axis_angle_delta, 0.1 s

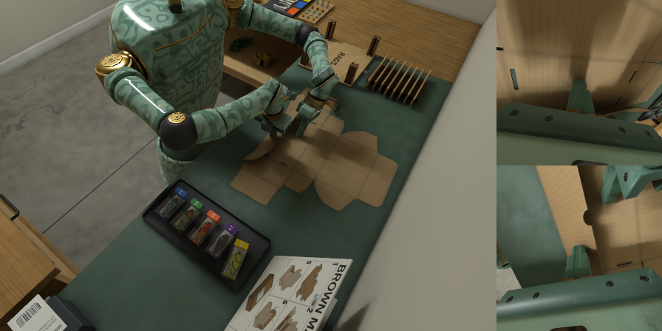R 477 19 45, -1 17 -99, 100 5 -1, 0. L 539 100 16, -4 -40 -92, 6 -92 39, 0. Base. Camera 817 -555 817, -35 45 -82, 79 62 0

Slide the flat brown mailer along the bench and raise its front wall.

right position: -1.4 -3.0 -0.4; rotation: -0.42 0.08 -0.90 5.0; gripper: 0.0
left position: -0.2 -0.1 -1.0; rotation: 0.40 0.88 -0.27 1.0; gripper: 0.0
